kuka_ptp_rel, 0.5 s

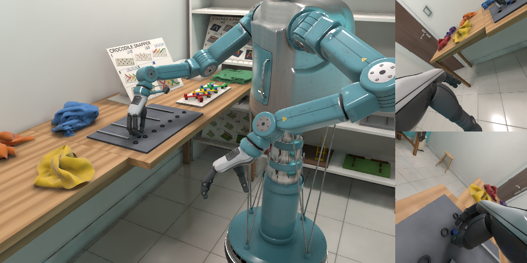R joints 54 6 -42 58 51 -61 -30, 595 -33 35, 0 0 -100, 55 83 0, 23, tips 15 28 125, 24 66 126, 6 66 126. L joints -41 75 8 124 22 -38 57, 348 400 27, 0 0 -100, -100 0 0, 96, tips 15 12 123, 21 -106 124, 4 -106 125. Torso joints 309. Base. Camera 540 1181 569, -13 -90 -41, -99 14 0

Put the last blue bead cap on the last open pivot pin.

R: PTP_REL {A1 -0.17, A2 -0.45, A3 0.00, A4 -1.53, A5 0.16, A6 1.06, A7 -1.02}
R: GRIP(19.5)
R: SET_thumb({thumb_x -0.1, thumb_y 3.3, thumb_z 0.0})
R: SET_index({index_x -0.5, index_y -3.5, index_z 0.0})
R: SET_middle({middle_x 0.0, middle_y -3.0, middle_z 0.0})
